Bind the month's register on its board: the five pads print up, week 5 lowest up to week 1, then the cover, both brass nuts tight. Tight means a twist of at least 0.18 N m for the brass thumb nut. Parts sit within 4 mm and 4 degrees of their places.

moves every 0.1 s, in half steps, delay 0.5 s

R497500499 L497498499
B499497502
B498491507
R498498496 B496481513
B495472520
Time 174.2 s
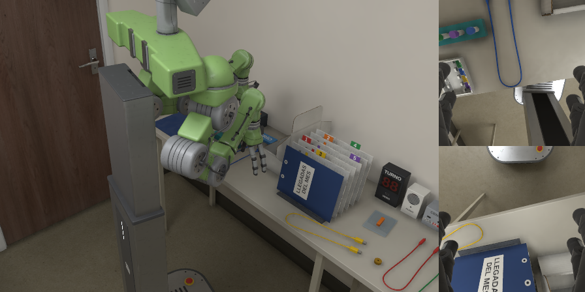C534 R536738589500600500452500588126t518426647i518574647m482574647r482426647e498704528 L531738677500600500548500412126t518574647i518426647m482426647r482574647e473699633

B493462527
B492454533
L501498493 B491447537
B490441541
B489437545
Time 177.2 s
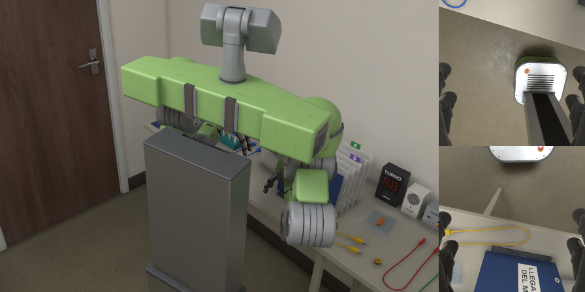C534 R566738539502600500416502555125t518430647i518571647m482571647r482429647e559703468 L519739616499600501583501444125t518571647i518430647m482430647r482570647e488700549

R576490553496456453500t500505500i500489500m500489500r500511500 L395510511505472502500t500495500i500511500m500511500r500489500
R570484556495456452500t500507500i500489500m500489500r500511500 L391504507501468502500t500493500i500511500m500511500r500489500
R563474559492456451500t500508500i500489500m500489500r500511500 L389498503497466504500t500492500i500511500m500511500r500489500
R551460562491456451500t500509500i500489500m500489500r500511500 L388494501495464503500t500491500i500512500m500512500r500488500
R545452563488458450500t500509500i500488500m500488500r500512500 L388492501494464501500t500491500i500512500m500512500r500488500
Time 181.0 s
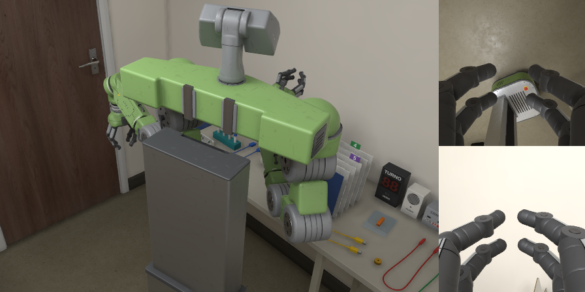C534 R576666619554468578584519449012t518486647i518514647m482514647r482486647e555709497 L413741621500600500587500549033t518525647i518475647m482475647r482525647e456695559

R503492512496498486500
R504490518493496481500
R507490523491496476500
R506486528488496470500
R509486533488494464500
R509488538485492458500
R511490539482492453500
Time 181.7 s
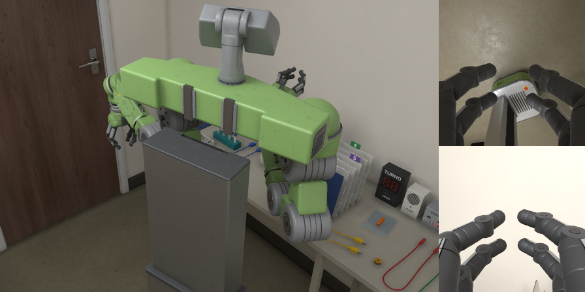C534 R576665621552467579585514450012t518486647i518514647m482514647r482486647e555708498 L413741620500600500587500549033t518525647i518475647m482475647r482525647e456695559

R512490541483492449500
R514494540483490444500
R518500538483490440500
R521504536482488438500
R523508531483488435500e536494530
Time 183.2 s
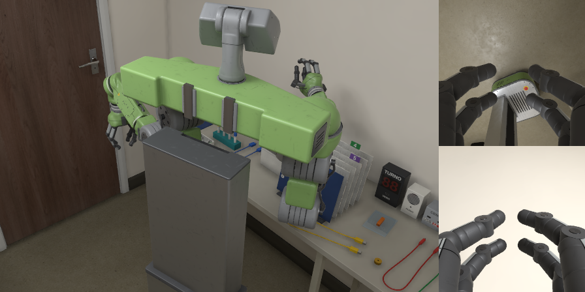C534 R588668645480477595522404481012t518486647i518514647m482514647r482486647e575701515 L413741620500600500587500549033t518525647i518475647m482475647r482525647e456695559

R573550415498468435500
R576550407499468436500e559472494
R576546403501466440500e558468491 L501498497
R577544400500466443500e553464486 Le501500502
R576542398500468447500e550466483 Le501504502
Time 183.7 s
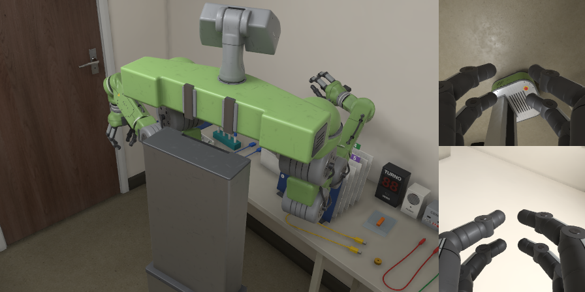C534 R604682633451506587458411482012t518486647i518514647m482514647r482486647e592693516 L413741620500600500587500549033t518525647i518475647m482475647r482525647e456696559

R574538399500470452500
R569536402499470454500
R564532406498472459500
R561526412498474463500
R555524419497476470500
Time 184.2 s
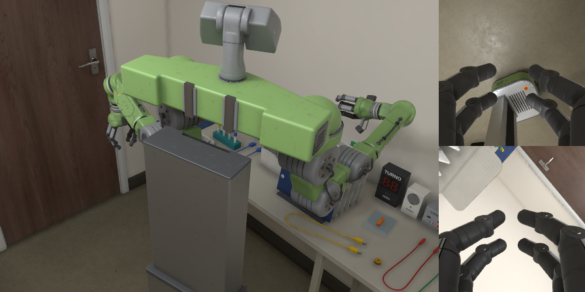C534 R623695609440535572425444464012t518486647i518514647m482514647r482486647e606686512 L413741620500600500587500549033t518525647i518475647m482475647r482525647e456696559

R548518429496478473500
R539516438498482477500
R530512451499486483500
R522508463499490487500
R515502475498494492500
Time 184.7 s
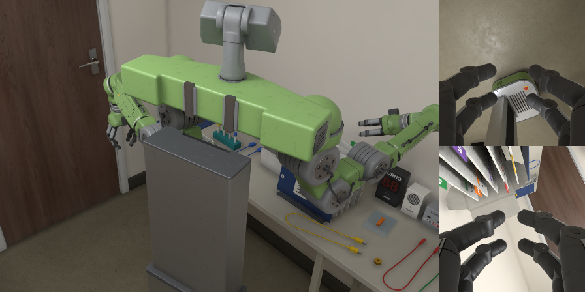C534 R641704585441557557421473445012t518486647i518514647m482514647r482486647e615680507 L413741620500600500587500549033t518525647i518475647m482475647r482525647e456696559

R507500486
R501500493499498498500
hold
R497498499
hold
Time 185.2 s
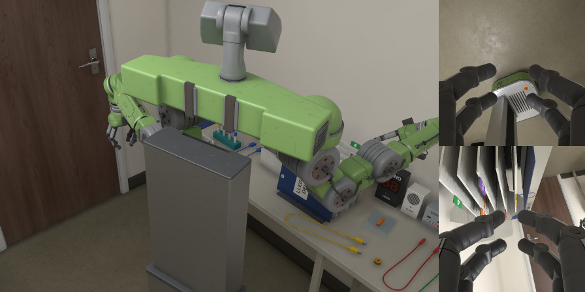C534 R649708573444566549425484435012t518486647i518514647m482514647r482486647e618677504 L413741620500600500587500549033t518525647i518475647m482475647r482525647e456696559

hold
hold
R498498496
R497498495
hold
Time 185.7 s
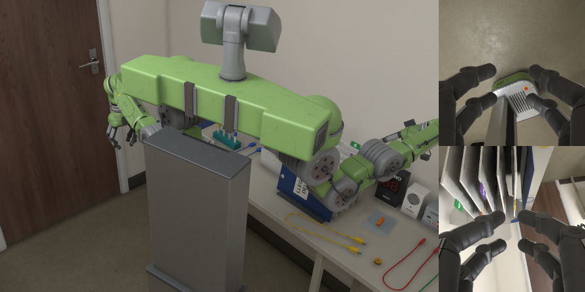C534 R650708571444568548426486434012t518486647i518514647m482514647r482486647e618677504 L413741620500600500587500549033t518525647i518475647m482475647r482525647e456696559

R498498496
hold
Re501502502 Le501502502
R499506498e501510502 L499506498e501510502
R499518498e501522502 L499518498e501522502
R499534498e500534500 L499534498e501534502
R499546498e500544500 L499546498e500542500
R499550498e500550500 L501550497e500546500
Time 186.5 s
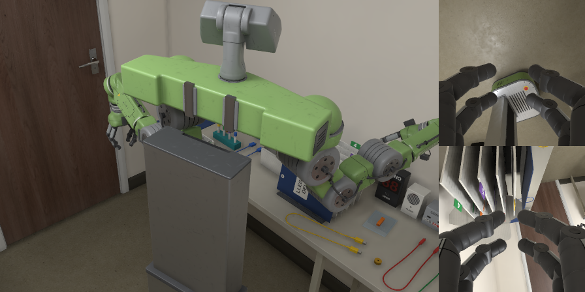C534 R650708571444568548426485434012t518486647i518514647m482514647r482486647e618677504 L413741620500600500587500549033t518525647i518475647m482475647r482525647e456696559

R498548496e500550500 L501548497e500548500
R498546496e500548500 L499546498e501548502
R498548496e500548500 L499548498e501548502
R499544498e501546502 L498546496e500546500
R499544498e501546502 L498544496e500546500
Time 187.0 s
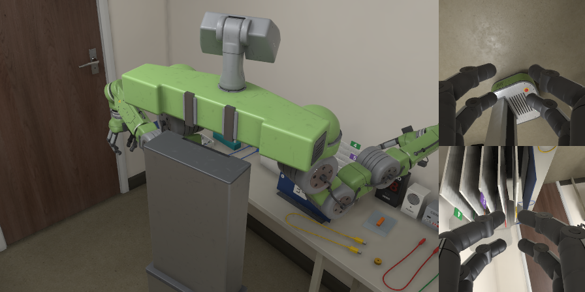C534 R650717571444568548426485434012t518486647i518514647m482514647r482486647e618686504 L413751620500600500587500549033t518525647i518475647m482475647r482525647e456705559

R499542498e500544500 L499542498e501544502
R498542496e500544500 L499542498e501544502
R499540498e500542500 L499540498e501542502
R501538497e500542500 L499538498e501542502
R499530498e501536502 L499530498e499536503
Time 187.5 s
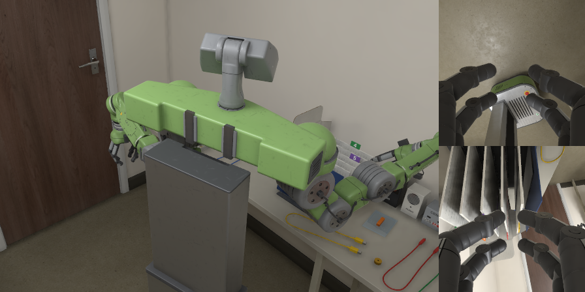C534 R650728571444568548426485434012t518486647i518514647m482514647r482486647e618696504 L413762620500600500587500549033t518525647i518475647m482475647r482525647e456715559

R498516496e500522500 L499516498e499524503
Re501510502
hold
hold
hold
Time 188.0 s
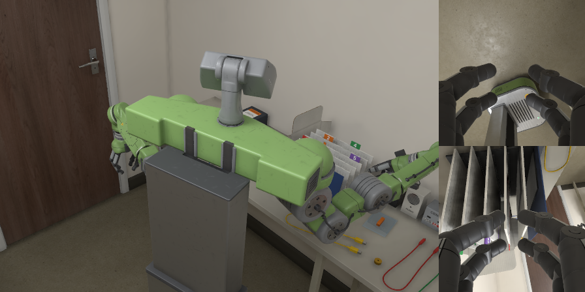C534 R650740571444568548426485434012t518486647i518514647m482514647r482486647e618709504 L413773620500600500587500549033t518525647i518475647m482475647r482525647e456728559

R500500500
R501498506
R503496516
R505492535
R508488551
R509488562
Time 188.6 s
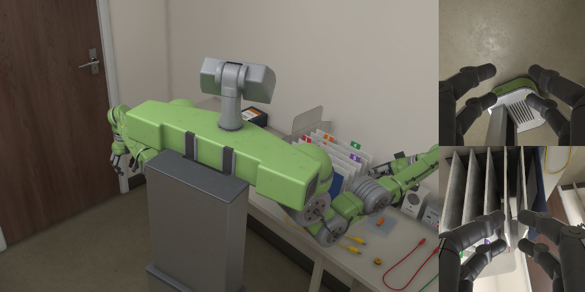C534 R650740571444568548426485434012t518486647i518514647m482514647r482486647e618710504 L413774620500600500587500549033t518525647i518475647m482475647r482525647e456729559

R506490561
R499496549
R494502534
R491508519
R492510511
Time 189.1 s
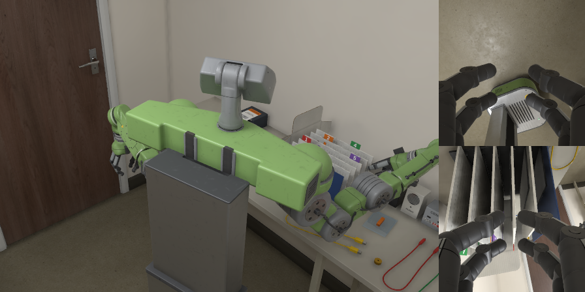C534 R651739578444567548426485434012t518486647i518514647m482514647r482486647e621708509 L413774620500600500587500549033t518525647i518475647m482475647r482525647e456729559

R493508503 L501500497
R494506501
hold
hold
hold
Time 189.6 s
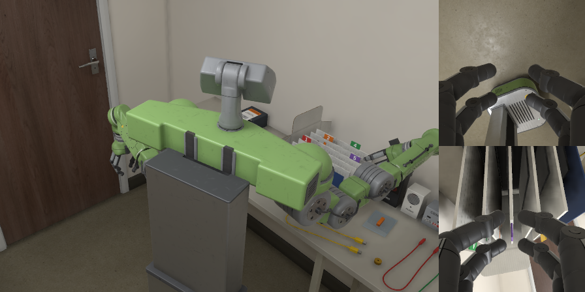C534 R651739590444568548426485434012t518486647i518514647m482514647r482486647e623706516 L413774620500600500587500549033t518525647i518475647m482475647r482525647e456729559

R494504501
R487512506
R478522515
R474530519
R473532522
R475528518
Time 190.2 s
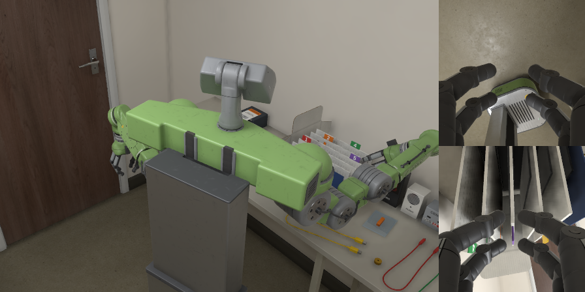C534 R650740591444568548426485434012t518486647i518514647m482514647r482486647e622707516 L413774620500600500587500549033t518525647i518475647m482475647r482525647e456729559

R482520513
R487514506
R493510503
hold
Rr500496501
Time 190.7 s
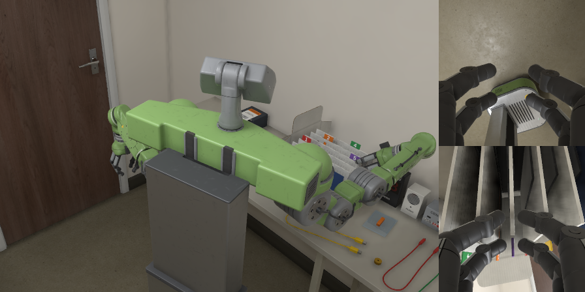C534 R645747596444568548426485434012t518486647i518514647m482514647r482486647e619713518 L413774620500600500587500549033t518525647i518475647m482475647r482525647e456729559

Rr500495502
Rt500503500i500497500m500497500r500499502
Rt500506500i500495500m500495500r500502501
Ri500495500m500495500r500504501
Rt500506500i500495500m500495500r500505500
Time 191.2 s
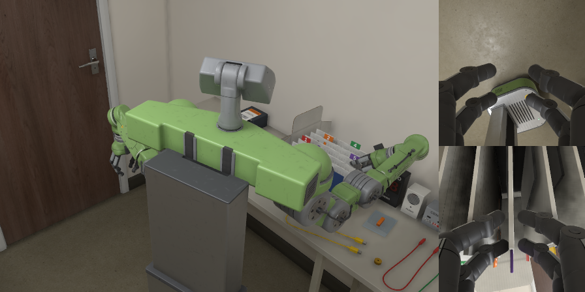C534 R642749597444568549426486434012t518486647i518514647m482514647r482489646e618715519 L413774620500600500587500549033t518525647i518475647m482475647r482525647e456729559

R500498496t500505500i500499500m500497500r500499500
R500494496501500502500t500507496i500488494m500489494r500511494
R502486495502502504500t500517490i500474485m500474485r500525485
R505474491504502505500t500525483i500462474m500463474r500537474
R508458489507502506500t500520488i500470482m500471482r500530481
R516438486511502508500t500517491i500474486m500474485r500526485
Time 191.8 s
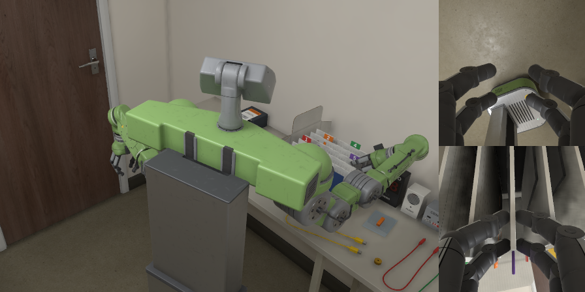C534 R642750598444568548426486434002t518492647i518511647m482510647r482492647e618715519 L413774620500600500587500549033t518525647i518475647m482475647r482525647e456729559

R521420484514502511500t500519489i500470483m500470482r500529482
R528404480518502514500t500522487i500467479m500467478r500532478
R531396477518504516500t500524485i500464476m500464475r500535475
R534390478519504518500
R534392478519504518500e534442484
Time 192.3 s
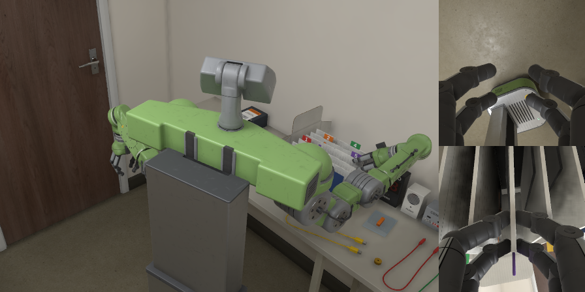C534 R643745597443565550426485435000t519494645i518509646m482509646r482494646e618714518 L413774620500600500587500549033t518525647i518475647m482475647r482525647e456729559

R532390478519502518500e534444488
R529392478519502518500e532448487
R521398479519502518500e525456488
R510410478517502518500e516464486 Le501502502
R492426477514500520500e506492489
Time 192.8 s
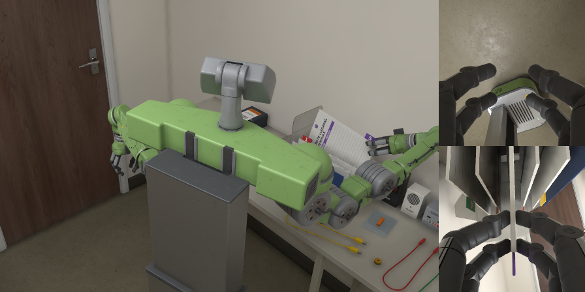C534 R650722593438551559426485435000t519494645i518509645m482508646r482494646e625701514 L413774620500600500587500549033t518525647i518475647m482475647r482525647e456729559

R473438480512498521500e496520491 Le499502503
R454456482511496524500
R440466486509494524500
R430480491506496526500
R421488497504500527500
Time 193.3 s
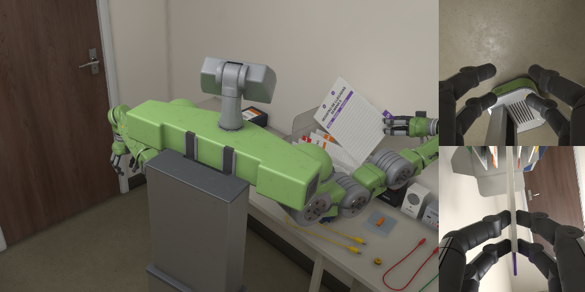C534 R657695588433532567426484434000t519495645i518509645m482508646r482494646e632688510 L413774620500600500587500549033t518525647i518475647m482475647r482525647e456729559

R414498505502504528500
R408506512499508527500
R404516521496512529500
R400522527493516528500
R396528533491520528500
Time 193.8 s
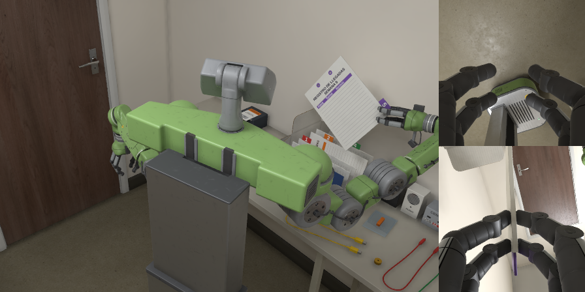C534 R644683585427513567432474432000t519495645i518509645m482508646r482494646e624703507 L413774620500600500587500549033t518525647i518475647m482475647r482525647e456730559

R393532536489522529500
R393534536488522530500
R393532536489522527500t500522487m500463474
R393532536489524527500
R393532536489524527500e407538462
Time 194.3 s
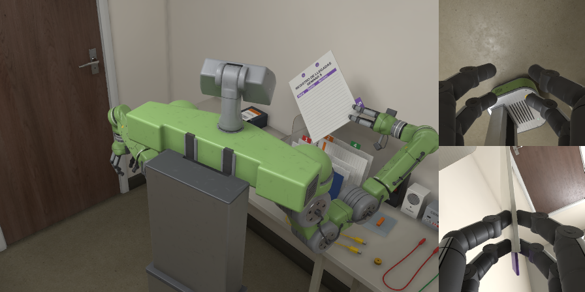C534 R620686590434501575433455441000t519495645i518509646m482509646r482494646e604725504 L413774620500600500587500549033t518525647i518475647m482475647r482525647e456730559

R395532536489522527500e414528458
R395532536489522527500m500462472
R395532536489524527500i500462474
R395532536489524527500
R397534535490524527500
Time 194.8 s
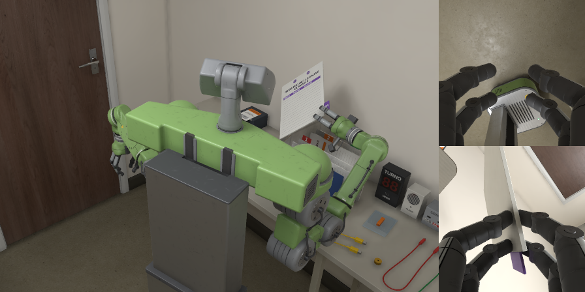C534 R593694600451497587437433462000t519496644i518510646m482509647r482495645e579740496 L413774620500600500587500549033t518525647i518475647m482475647r482525647e456730559

R399540534491522528500t500521488r500534477
R402546532494520529500
R408554530497520528500
R414564525502520528500
R418572523505518529500
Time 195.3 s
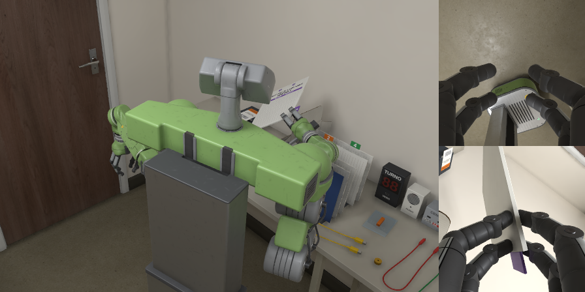C534 R567703610471499596450415483000t519496644i518510646m482509647r482495645e564743487 L413774620500600500587500549033t518525647i518475647m482475647r482525647e456729559

R421582519508514532500
R424588518511514533500
R431592517513514532500
R435588517513514532500
R439582515514514531500
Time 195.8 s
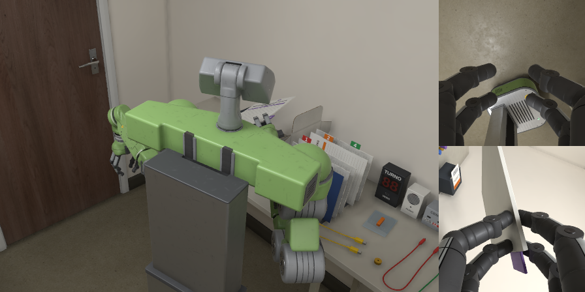C534 R547715618488499599469405495000t519495645i518510646m482509647r482495645e559742484 L413774620500600500587500549033t518525647i518475647m482475647r482525647e456729559

R444576513513512527500
R455562508510510522500
R465548505508508518500t499520488i500461473m500461471r500533478
R477532502508506512500
R487516500506504508500
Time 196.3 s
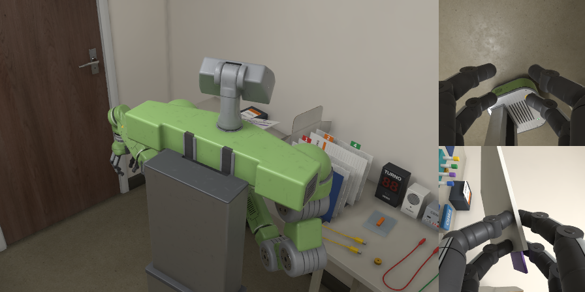C534 R526739624504490599497401490000t519495645i518510646m482509647r482495645e551760492 L413774620500600500587500549033t518525647i518475647m482475647r482525647e456729559

R495506498
hold
hold
hold
hold
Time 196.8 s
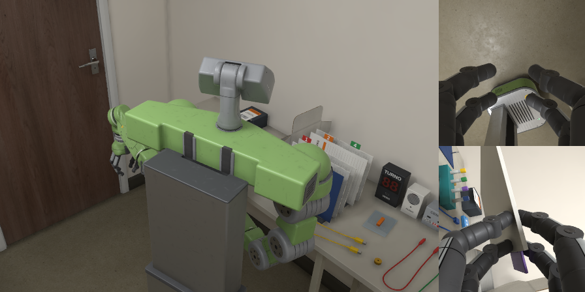C534 R517753627513485598512402483000t518495645i518510646m482509647r482495645e545763497 L413774620500600500587500549033t518525647i518475647m482475647r482525647e456729559

hold
R503498496
hold
R503496496
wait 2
Rt500520489i500461472m500461470r500532479 B500501500
B502504500
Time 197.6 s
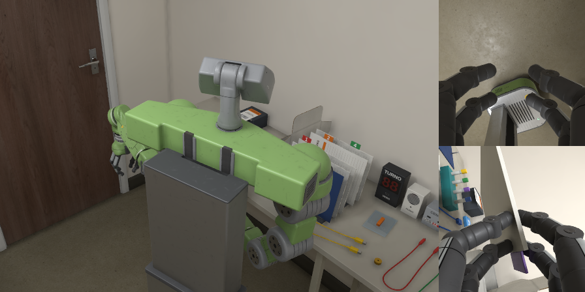C534 R516754627514485598514402483000t518495645i518510646m482509647r482495645e545763498 L413774620500600500587500549033t518525647i518475647m482475647r482525647e456729559

B505510500
B509517500
R499500503 B512525500
B516532501
B519539501
B522544501
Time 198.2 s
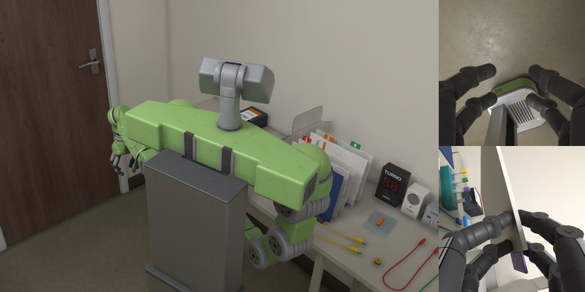C534 R516753627514485598514402483000t518495645i518510646m482509647r482494645e545763498 L413774621500600500587500549033t518525647i518475647m482475647r482525647e456729559

B525549500
B527553500
B528557500
B529559501
Rt500519489m500460469r500532480 B530561501
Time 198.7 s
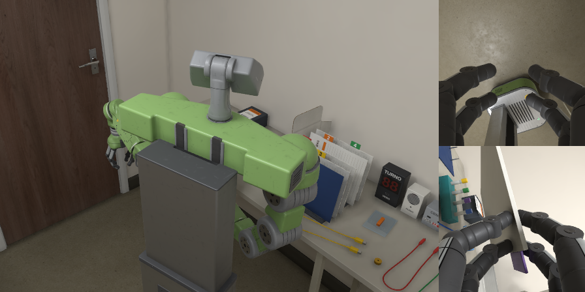C534 R509753640514485598514402483000t518495645i518510646m482509647r482494645e537762511 L405774633500600500587500549033t518525647i518475647m482475647r482525647e448729573

B531561501
B531562501
B530560501
B529559501
B528556500
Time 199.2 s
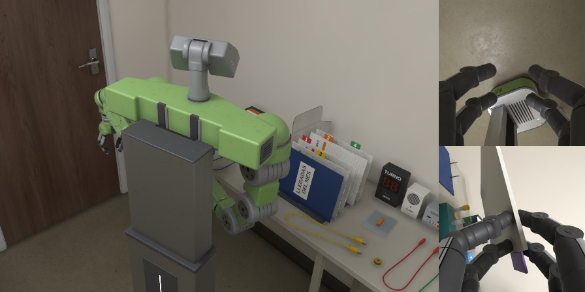C534 R492754670514485598514402483000t518495645i518510646m482509647r482494645e519763545 L388774664500600500587500549033t518525647i518475647m482475647r482525647e430729606

B526552500
B523547500
B521541501
B518535501
B515529501
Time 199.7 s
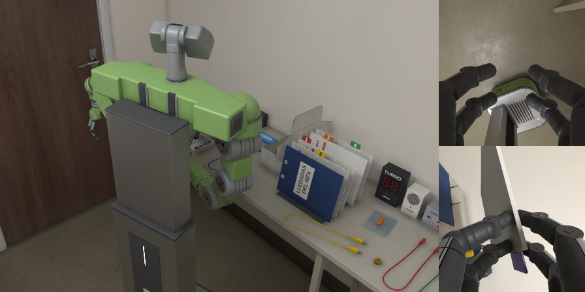C534 R475754701513485598514402483000t518495645i518510646m482509647r482494645e503763574 L371774694500600500587500549033t518525647i518475647m482475647r482525647e413729635

B511522500
B507515500
Rt500519490i500461471m500460468r500531481 B503508500
hold
hold
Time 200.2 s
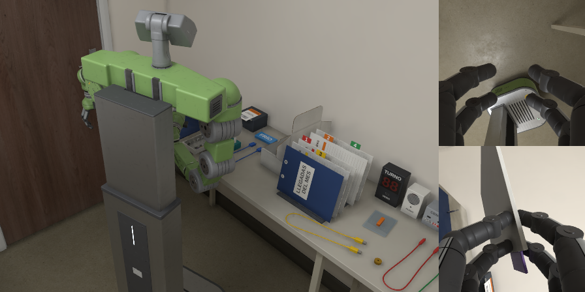C534 R463754721513485598514402483000t518495645i518510646m482509647r482494645e493763591 L359774714500600500587500549033t518525647i518475647m482475647r482525647e404729652

hold
hold
hold
hold
hold
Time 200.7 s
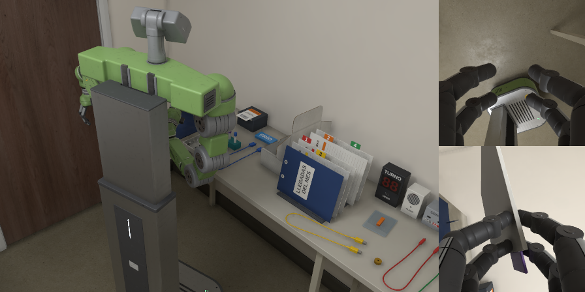C534 R459753727513485598514402483000t518495645i518509646m482509647r482494645e489763598 L356774720500600500587500549033t518525647i518475647m482475647r482525647e400729659

hold
R502504495
R500516496
R499534494
R498546492504502498500m500459467r500531482
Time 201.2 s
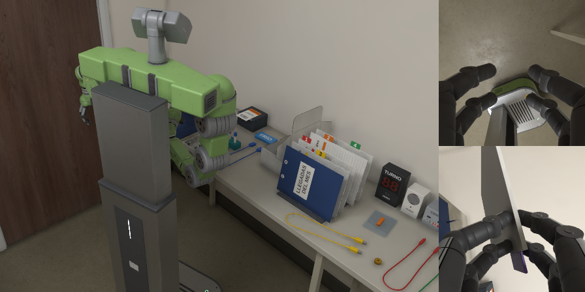C534 R459754727513485598514402483000t518495645i518509646m482509647r482494645e489763598 L356774720500600500587500549033t518525647i518475647m482475647r482525647e400729659

R499556489
R499556489504502500500
R500548491
R500540491
R499526494
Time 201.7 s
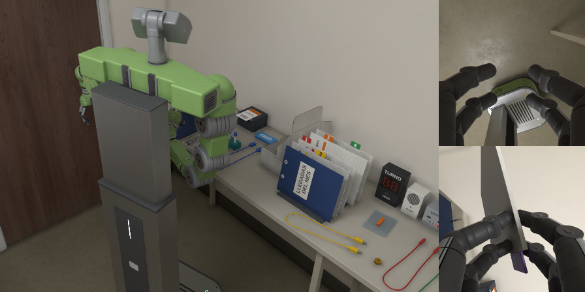C534 R459757727513485598514402483000t518495645i518509646m482509646r482494645e489763598 L356774720500600500587500549033t518525647i518475647m482475647r482525647e400729659

R500516496
R500504496
hold
hold
R501496497
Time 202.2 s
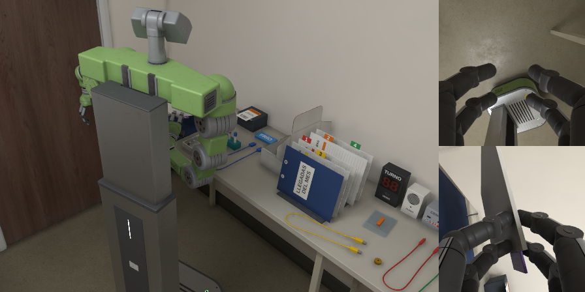C534 R459772725515484598513403482000t518495645i518509646m482509646r482494645e488764599 L356774720500600500587500549033t518525647i518475647m482475647r482525647e400729659

hold
R501498497
R501500497502502499500t500518490i500460470m500459466r500530482
R500504500
R500506500
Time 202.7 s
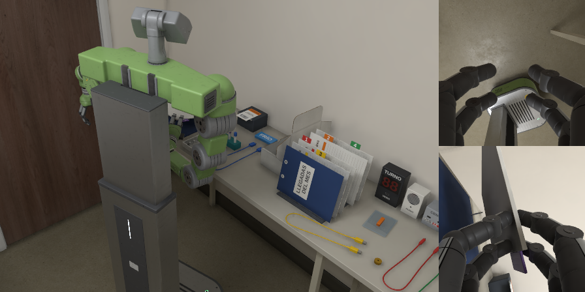C534 R459774725515484598513403482000t518495645i518509646m482509646r482494645e488764599 L356774720500600500587500549033t518525647i518475647m482475647r482525647e400729659

R501510497502500499500
R501514497
R501516497499500498500
R501518497496500500500
R500524496487498500500
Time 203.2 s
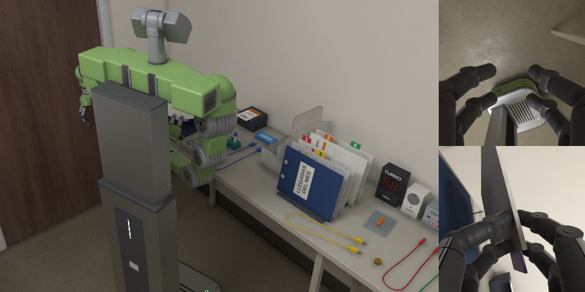C534 R459774725515484597513403482000t518494645i518509646m482509646r482494645e487764600 L356774720500600500587500549033t518525647i518475647m482475647r482525647e400729659

R500528496479496499500
R500530496475496498500
R501528497476496500500t500520490i500463472
R499522498480498500500
R499514498487498500500t500522489i500465474m500462469r500532481
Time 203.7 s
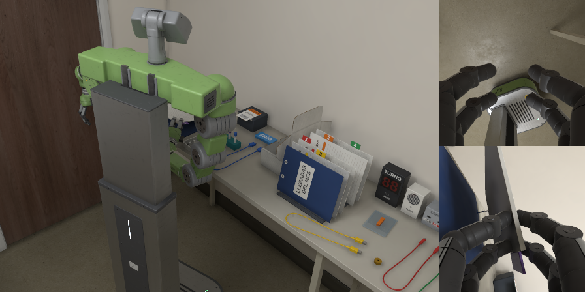C534 R459779725515486598512402484000t518494645i518509646m482509646r482494645e487764601 L356774720500600500587500549033t518525647i518475647m482475647r482525647e400729659

R499506498
hold
R501498497500502500500
hold
R498496496500500500500t500523488r500533480
